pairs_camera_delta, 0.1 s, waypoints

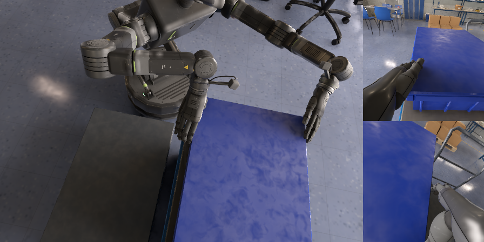R 56 2 813, 9 39 92, -40 86 -32, 96, tips 15 -36 106, 20 130 107, 4 130 108, -13 131 104, -30 123 86. L 415 -19 857, -70 37 61, -10 -89 44, 30, tips 56 -104 75, 26 -145 96, 4 -153 101, -18 -145 97, -40 -122 85. Camera 1543, 8 -43 -90

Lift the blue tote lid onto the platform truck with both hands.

R: position x=+16 y=+1 z=+0 rotation rx=-0.3 ry=-0.2 rz=-0.1 thumb thumb_x=+1 thumb_y=+0 thumb_z=+0 index index_x=+1 index_y=+0 index_z=+1 middle middle_x=+0 middle_y=+0 middle_z=+0 ring ring_x=+0 ring_y=-1 ring_z=+0 little little_x=-1 little_y=+1 little_z=-2 | L: position x=-30 y=-3 z=-1 rotation rx=+0.1 ry=-0.1 rz=-0.3 grip=-1 thumb thumb_x=+0 thumb_y=+0 thumb_z=+0 index index_x=+1 index_y=-1 index_z=-2 middle middle_x=-1 middle_y=-2 middle_z=-1 ring ring_x=+0 ring_y=+1 ring_z=+1
